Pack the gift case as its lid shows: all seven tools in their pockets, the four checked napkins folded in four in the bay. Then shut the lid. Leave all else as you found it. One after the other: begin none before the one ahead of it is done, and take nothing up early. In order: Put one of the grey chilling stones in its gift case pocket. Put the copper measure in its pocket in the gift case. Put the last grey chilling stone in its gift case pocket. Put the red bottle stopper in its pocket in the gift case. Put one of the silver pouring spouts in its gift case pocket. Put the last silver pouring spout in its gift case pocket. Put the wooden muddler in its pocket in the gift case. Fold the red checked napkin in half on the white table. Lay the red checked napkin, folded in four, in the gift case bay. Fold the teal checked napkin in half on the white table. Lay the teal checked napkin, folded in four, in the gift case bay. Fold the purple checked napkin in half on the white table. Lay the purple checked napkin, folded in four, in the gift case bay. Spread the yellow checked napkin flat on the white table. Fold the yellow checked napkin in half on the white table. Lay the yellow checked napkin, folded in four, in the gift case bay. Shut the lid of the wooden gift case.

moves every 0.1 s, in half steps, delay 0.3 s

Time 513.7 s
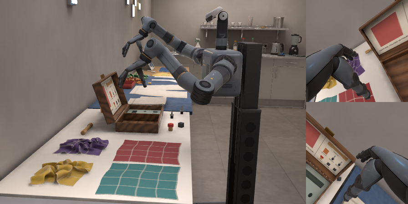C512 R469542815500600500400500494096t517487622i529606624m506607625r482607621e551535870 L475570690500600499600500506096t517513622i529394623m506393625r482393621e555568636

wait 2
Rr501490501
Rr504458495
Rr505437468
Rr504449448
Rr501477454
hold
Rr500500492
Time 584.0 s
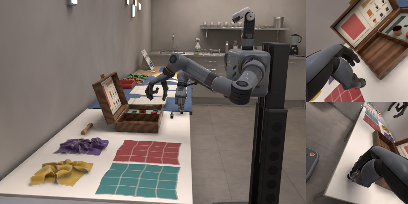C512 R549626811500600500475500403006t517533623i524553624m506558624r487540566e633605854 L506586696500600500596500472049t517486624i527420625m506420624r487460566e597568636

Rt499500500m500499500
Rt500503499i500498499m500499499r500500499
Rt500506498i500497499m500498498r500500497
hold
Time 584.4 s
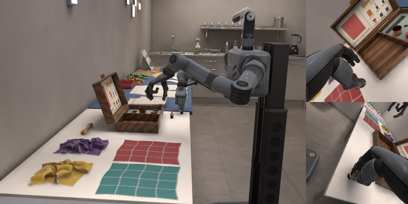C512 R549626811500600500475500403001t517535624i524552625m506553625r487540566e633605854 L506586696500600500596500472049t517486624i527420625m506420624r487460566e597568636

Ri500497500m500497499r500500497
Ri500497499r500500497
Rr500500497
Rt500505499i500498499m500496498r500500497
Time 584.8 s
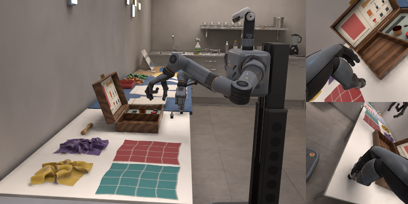C512 R549626811500600500475500403000t517536623i524550624m506554624r487540563e633605854 L506586696500600500596500472049t517486624i527420625m506420624r487460566e597568636

R500498500t500503499i500500501m500497498r500501498
R500488500
R500476500i500499500m500498499
R498464498
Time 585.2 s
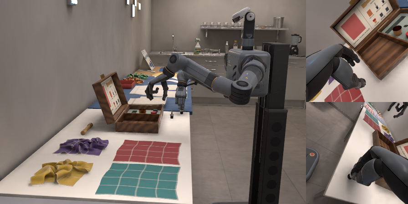C512 R549626811500600500475500403000t517537623i524549624m506554624r487540560e633605854 L506586696500600500596500472049t517486624i527420625m506420624r487460566e597568636

R496456498
R490454499e468500503
R486456497t500504499m500497499e464500501
R484458498
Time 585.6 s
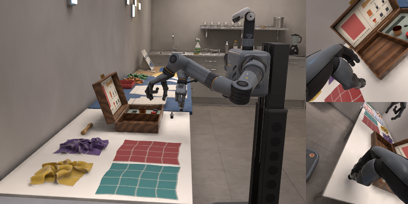C512 R548621810500600500475500403000t517536623i524549624m506554624r487541559e631604855 L506586696500600500596500472049t517486624i527420625m506420624r487460566e597568636

R486464497
R488472499
R492480499
R496488498
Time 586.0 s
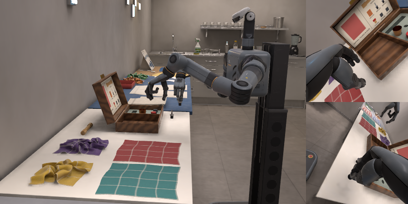C512 R545611810500600500475500403000t517536623i524549624m506554625r487541559e624604855 L506586696500600500596500472049t517486624i527420625m506420624r487460566e597567636

Ri500499499
R500500500t501505499
hold
R496500500
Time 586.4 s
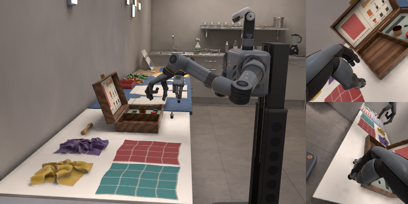C512 R544607810500600500475500403000t517536623i524549624m506554625r487541559e620603856 L506586696500600500596500472049t517486624i527420625m506420624r487460566e597567636

R480498498
R459496494500502500500
R439496490500504500500
R423494489500504500500
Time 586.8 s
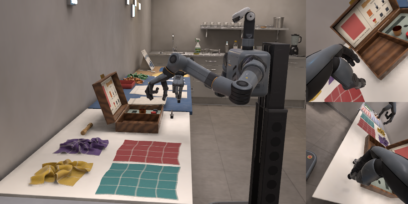C512 R542607810500600500475500403000t518537623i524550624m506554625r487541559e618603856 L506586696500600500596500472049t517486624i527420625m506420624r487460566e597567636

R414492488500504500500t500504499i500498500m500496498r500501499
R414492488500506500500
R414494486t500505499i500497499e428486479
R414494486500504502500m500496498e429486475
